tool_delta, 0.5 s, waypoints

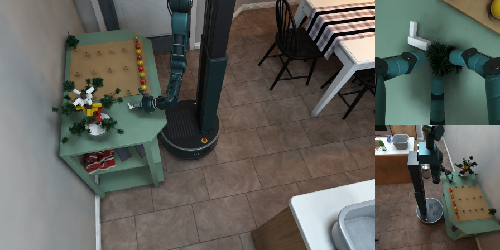R -244 1176 874, -51 72 47, 85 36 38, 36, tips 0 -26 152, 22 13 153, -23 13 153. Base. Camera 2048, 2 85 53, 100 -2 0

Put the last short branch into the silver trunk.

R500500508501500500489t500505500i495497499m505497499
